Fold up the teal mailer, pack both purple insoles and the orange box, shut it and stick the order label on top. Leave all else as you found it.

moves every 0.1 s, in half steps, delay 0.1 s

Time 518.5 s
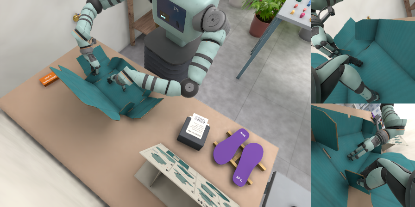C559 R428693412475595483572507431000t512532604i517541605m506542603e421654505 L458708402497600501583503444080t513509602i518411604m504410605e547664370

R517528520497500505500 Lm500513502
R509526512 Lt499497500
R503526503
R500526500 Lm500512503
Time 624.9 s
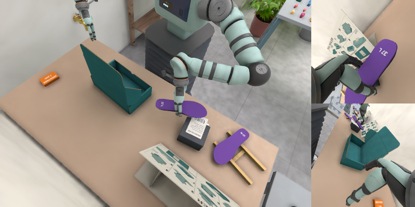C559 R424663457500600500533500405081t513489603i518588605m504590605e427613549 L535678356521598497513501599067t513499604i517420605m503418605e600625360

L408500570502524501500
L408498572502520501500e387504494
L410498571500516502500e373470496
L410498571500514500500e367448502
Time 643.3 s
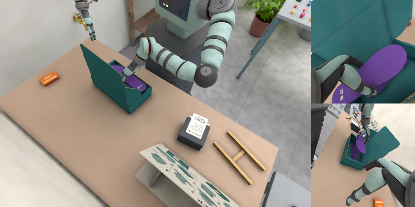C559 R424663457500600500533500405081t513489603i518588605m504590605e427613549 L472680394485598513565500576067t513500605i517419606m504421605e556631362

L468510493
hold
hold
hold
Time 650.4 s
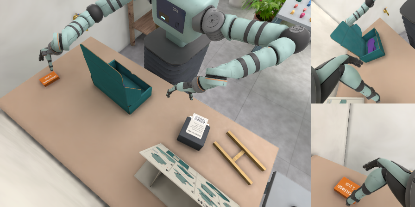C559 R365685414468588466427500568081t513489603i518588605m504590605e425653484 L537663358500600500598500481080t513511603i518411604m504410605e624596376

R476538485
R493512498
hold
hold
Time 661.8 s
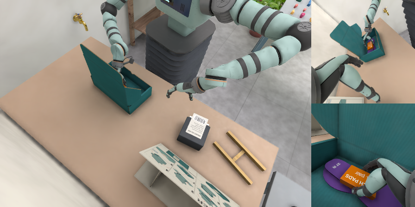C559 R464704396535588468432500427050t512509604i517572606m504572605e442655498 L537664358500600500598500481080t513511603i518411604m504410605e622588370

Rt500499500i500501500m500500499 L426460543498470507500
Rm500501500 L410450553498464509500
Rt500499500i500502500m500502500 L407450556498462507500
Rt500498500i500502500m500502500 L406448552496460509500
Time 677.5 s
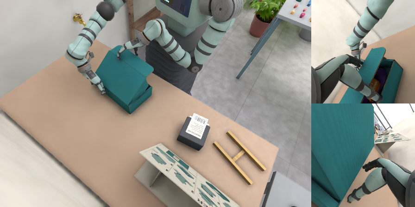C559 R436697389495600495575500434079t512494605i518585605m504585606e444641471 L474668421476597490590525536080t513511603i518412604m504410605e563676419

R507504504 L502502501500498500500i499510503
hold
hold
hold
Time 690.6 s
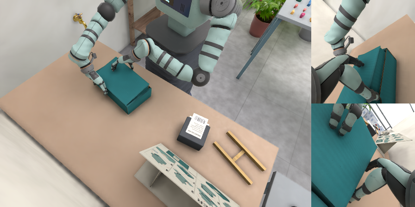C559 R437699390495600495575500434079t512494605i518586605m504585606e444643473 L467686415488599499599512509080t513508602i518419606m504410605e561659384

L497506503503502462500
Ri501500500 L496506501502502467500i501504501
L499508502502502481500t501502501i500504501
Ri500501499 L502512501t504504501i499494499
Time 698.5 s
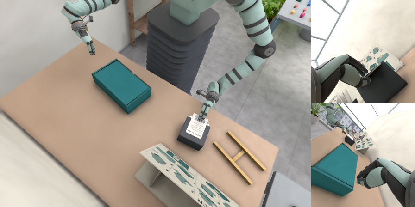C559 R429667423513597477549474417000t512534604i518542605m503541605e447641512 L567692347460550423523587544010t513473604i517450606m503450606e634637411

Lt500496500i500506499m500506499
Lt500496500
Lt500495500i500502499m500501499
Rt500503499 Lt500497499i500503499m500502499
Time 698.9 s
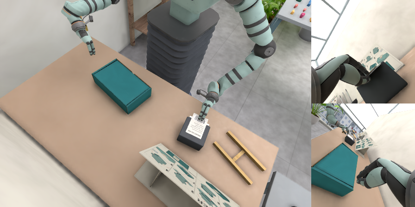C559 R429667423513597477549474417000t512534604i518542605m503541605e447641512 L567692347460550423523587544002t513470605i518455606m503455606e635637411

Lt501494497i500506498m500504498
Lt501491496i499509497m501505498
Lt501490496
Li499508497m501505498
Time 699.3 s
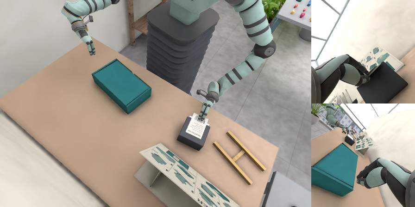C559 R429667423513597477549474417000t512534604i518542605m503541605e447641512 L567692347460550423523587544000t513468604i518456606m503455605e634637411

hold
hold
L500500500
L499494502
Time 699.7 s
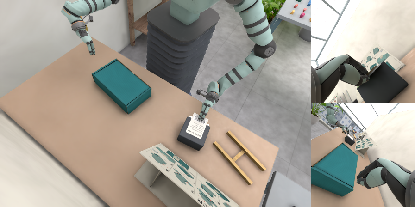C559 R429667423513597477549474417000t512534604i518542605m503541605e447641512 L567692347460550423523587544000t513467604i518456606m504455606e634637411

L499486502
L500482502
L500466502
L501440504
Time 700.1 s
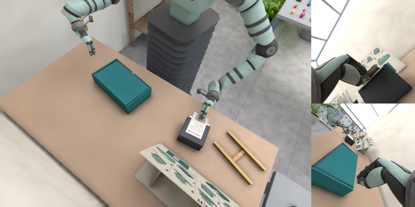C559 R429667423513597477549474417000t512534604i518542605m503541605e447641512 L566689347461550423523587544000t513467603i517457605m504457605e636635411

L499420504500502500500e536448487
L495406503e535440483
Rt501503499 L476412510498504500500e525454486
Rt501504499i499497499 L448428525499506502500e506482490
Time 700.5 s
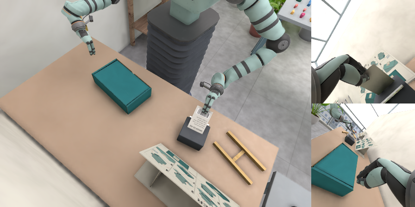C559 R429667423513597477549474417000t512534604i518542605m503541605e447641512 L566673348460551424524586545000t513466603i517458605m504457605e644624409

L427452536499506502500e488514493
L416476543498506500500e470538495
Rt501503499i500497499 L408496545500508500500
L406502545500508500500
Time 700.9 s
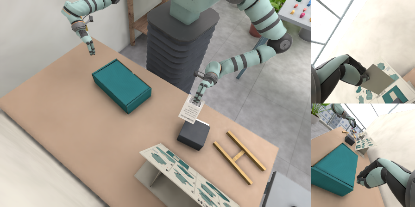C559 R429667423513597477549474417000t512535604i517542605m503541605e447641512 L552662355457550425525587543000t513466603i517458605m504457605e641626407

L407504547500508500500
L409504547500510500500e441554496
L409504547500510500500e437550495
L407504547500508500500e430550501
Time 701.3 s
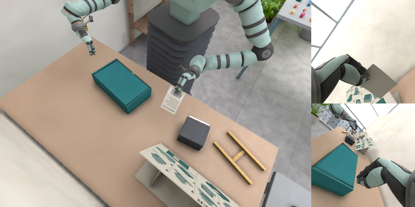C559 R429667423513597477549474417000t512534604i518542605m503541605e447641512 L531662365453550427528587542000t513466603i517458605m504457605e630639408

L407504547500508500500e427546503
L407504547500508500500t502493498i499507497e425542504
L409504547500508500500e421538507
L409504547502510500500e422532509
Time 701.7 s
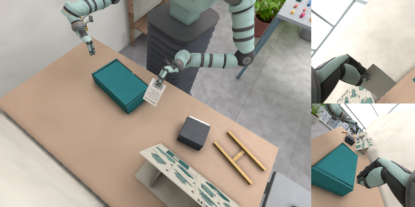C559 R429667423513597477549474417000t512534604i518542605m503541605e447641512 L510662376449550430530587540000t513466603i517458605m504457605e613650409

L409504547502510500500e420526511
L409504549500508500500e417522514
L411508550500508500500e417518516
L416514553502508501500e420514519
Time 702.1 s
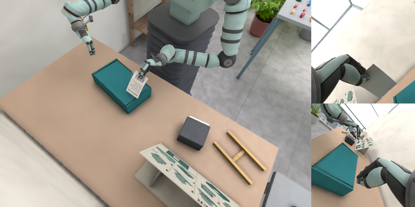C559 R429667423513597477549474417000t512534604i518542605m503541605e447641512 L490663386445550433532587538000t513466604i517458605m504457605e595656412

L420522559502508500500
L427532563500506500500
L448528550500504500500
L477512524
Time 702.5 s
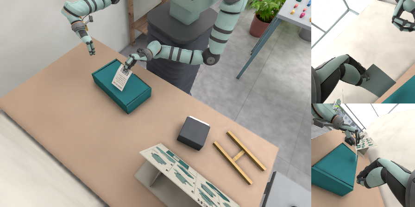C559 R429667423513597477549474417000t512534604i518542605m503541605e447641512 L474667397442550435534587537000t513466604i517458605m504457605e577659419

hold
hold
hold
L502502501
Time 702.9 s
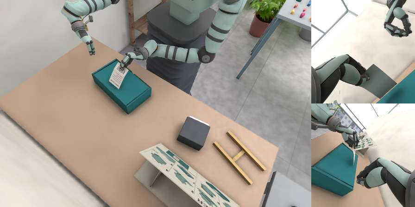C559 R429667423513597477549474417000t512534604i518542605m503541605e447641512 L469669402442550436534587537000t513466604i517458605m504457605e574659421

L500502502
L495506505500502500500
L488512511500504500500
L485514514500506500500
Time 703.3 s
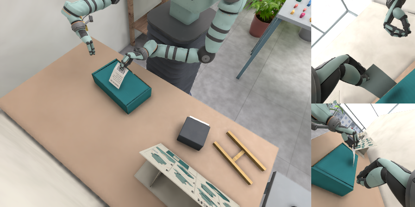C559 R429667423513597477549474417000t512534604i518542605m503541605e447641512 L468670403441550436534587536000t513466604i517458605m504457605e574659421

R507502496 L487514513
R537514473 L497516511500502500500
R567526447e537524464 L504516509
R579530436 L508518506
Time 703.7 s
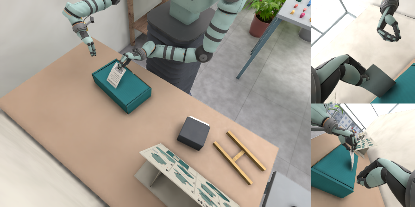C559 R430668422513597477549474417000t512534604i518542605m503541605e448642510 L465673405440550438535587535000t513466604i517458605m504457605e571658422

R583534435t500503499 L510518506
R579540437 L508518506502500500500
R573544443 L508518508
R560550459 L509520510502500500500
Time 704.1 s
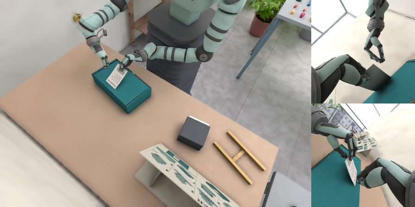C559 R449676406513597478549474417000t512534604i518542605m503541605e457647500 L467677407439550438535586536000t513466604i517458605m504457605e572659423

R543550475e521506485 L511522510501500498500
R524532488e503500495 L510522508501500498500
R506512499 L508522506
R500510502 L506524507501500498500
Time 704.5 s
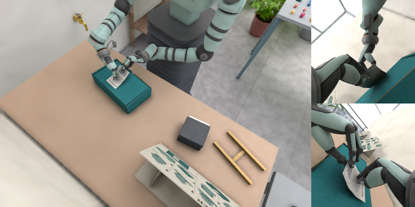C559 R459686399513597478549474417000t512534604i518542605m503541605e462648496 L469681409440552439536586537000t513466604i517458605m504457605e573659425

R502516501 L506522507
R502520501 L503514503
R503518503e497498503 L502506501
R503516503t502513495i499491496m501496498e495498503
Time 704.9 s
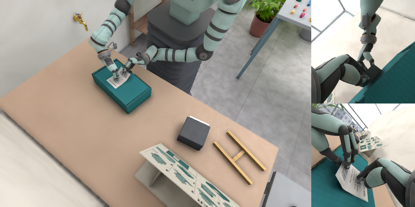C559 R459688399513596477549474417000t512535604i518542605m503541605e463649496 L470686410441553439537585537000t513467604i517458605m504457605e572659426

R502514501t504522488i498483491m501492495
Rt505526485i497480489m501490494
hold
Rt505524486i497481490
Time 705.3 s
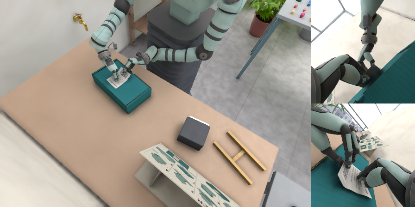C559 R459689400513596477549474417000t511539602i518540604m504540604e462648496 L470686410441553439537585537000t513467604i517458605m504457605e572659426

L500498502
Lt500493498i500505498m500502499
Rt506523487i498484491 Lt500498500i500502500m500501500
Lt500501500i500499500m500499500
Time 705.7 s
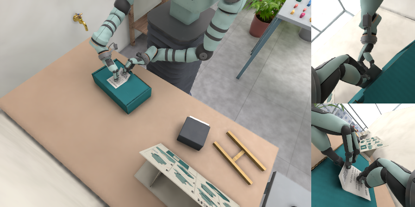C559 R460689400513596477549474417000t511540602i518537604m503540604e462648496 L470686410441553439537585537000t514468604i517459605m504458605e572659426

Ri498485491 Lt500501500i500498500m500498500
Rt505518491i498488493m501494497 Lt500501500i500497500m500497500
Rt503510495i500494497m501497499 Lt501501499i500493501m500497500
Rt502502499i501499500m501500501 Lt500505499i500489500m500492500
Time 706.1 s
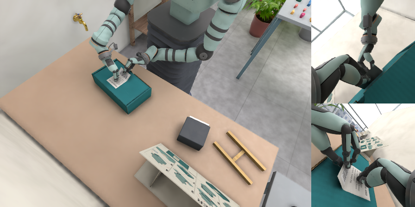C559 R460689400513596477549474417000t510540602i517537604m502540604e462648496 L470686410441553439537585537000t513471605i517459605m504456605e573659426

Rt501496501i501503502m501501502 Lt500511499i500484500m500488500
Rt500497500 Lt500512499i501487500m500489501
Rt501508496i498494497m500497499 Lt500510500i501491500
Rt503520490i497486493m500494497 Lt499507500
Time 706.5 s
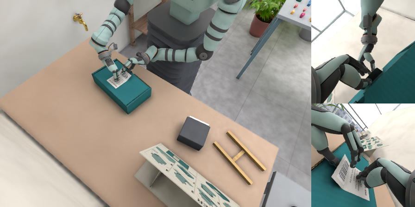C559 R459689400513596477549473417000t512539602i520540605m503540604e462648496 L470686410441553439537585537017t513478604i517448605m504447605e572659426

Rt504525486i497484491m501492496 Lm499499500
Lt499506500
Ri499485491 Lt499506500
Rt506522487i499485491m501491495
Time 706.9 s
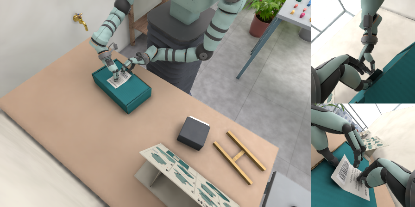C559 R459689400513596477549474417000t510541601i517536603m503541604e462648496 L470686410440553439537585537025t513481604i517442606m503443605e572659426

Rt506523487 L502502501t499506501
L502500501
Rt505522486m500491496 L502498501
Rt503516491i500490495m499494498 L505498503t499505501
Rt501508495i501495498m499497500 L515488513
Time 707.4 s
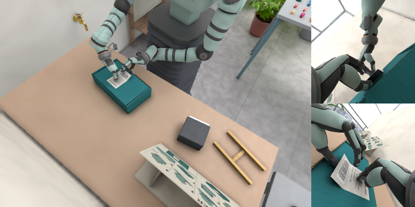C559 R459689400513596477549474417000t511542601i517536603m504541603e462648496 L470685410440553439537585537027t513482604i517442606m503443605e573659426

Rt500501498i503501500m499500501 L529476526t499502501e531504501
Rt500495500i503503501m500502502 L546458530t500496500
Ri500505501 L561442524t501493500
L567442490502498500500
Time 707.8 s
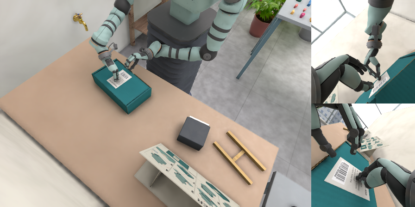C559 R459689400513596477549473417000t511540601i520537604m503540603e462648496 L476679415441553440538585538030t512486605i517442606m503443605e580660426

R500506502t499498501 L566452451
R500492500i502503501 L559470422503494497500
R505478505t498497500i502504501m499502502 L553486407505492495500e554482452
R527480528t498497500 L551492405505492495500e547478449
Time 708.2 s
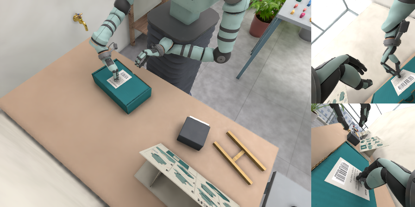C559 R459689400513596477549474417000t511539601i519538604m502541604e462648496 L489670409442555440538584540024t513480605i517442606m503443605e596658421

R548492552 L548494408505492495500e545476456
R544498547m500501501 L542494426505492495500e536478469
R527502528 L530494445503494497500
R511510512 L515498470
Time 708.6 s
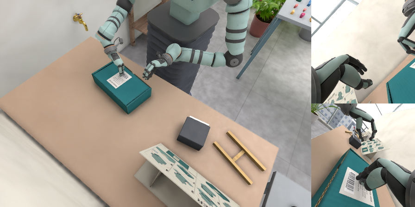C559 R467685408513597477549474417000t509538600i520538604m502543606e464652506 L500668387448561440540579546024t513480605i517442606m503443605e606653411

R503518503m500499500 L504502491
R500522500
R500520502t500499501m501499499
R500512502i501503501m501499499 L500500502
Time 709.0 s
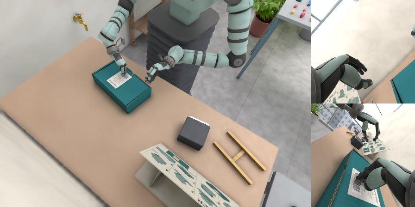C559 R468689409513597477549474417000t509537600i520538604m502543606e466653507 L502668382449561439539579547024t513480605i517442606m503443605e607652409

R500508502t500500501
R500492502
R495478497m500498500
R473480472
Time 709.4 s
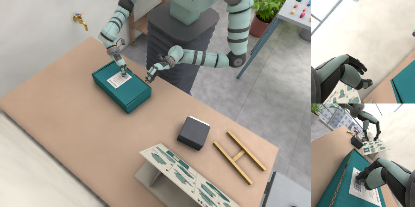C559 R469688409513596477549474417000t509537601i520538604m502543606e466653507 L502668383449561439539579547024t513480605i517442606m503443605e607652409

R450492448i500502501
R440498438m501498499
R445500441
R467506465
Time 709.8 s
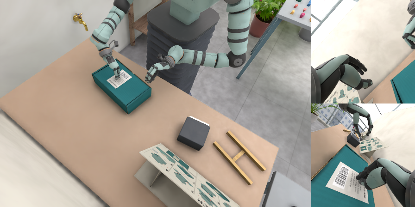C559 R459686400513597478549474417000t509537601i520539605m502543606e460647497 L502667383449561439539579547024t513480605i517442606m503443605e607652409

R489516490
R500520502e498498499
R500518502e494498501
R500514502i499499500e498498500
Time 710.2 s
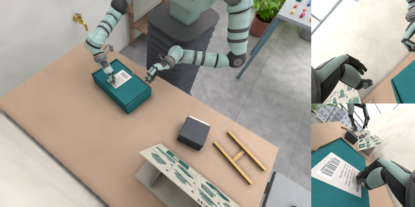C559 R455688395513596477549474417000t509537601i520540605m503543606e459644491 L502667383449561439539579547024t513480605i517442606m503443605e607652409

hold
hold
hold
hold
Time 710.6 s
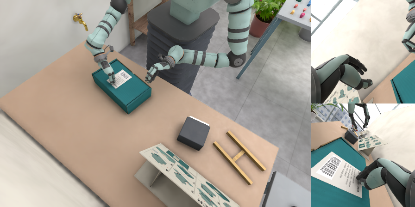C559 R455689395513596477549473417000t509537601i519539605m503542605e458644491 L502667383449561439539579547024t513480605i517442606m503443605e607652409

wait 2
L498502499
hold
Rm500499500
Ri499499500
hold
R499504504t500499500i500499500 L500500498501500498500t500502500i500498500m500497500
R493470512t500488503i502511503m499510504 L506494490505502495500t500508500i500492500m500491500
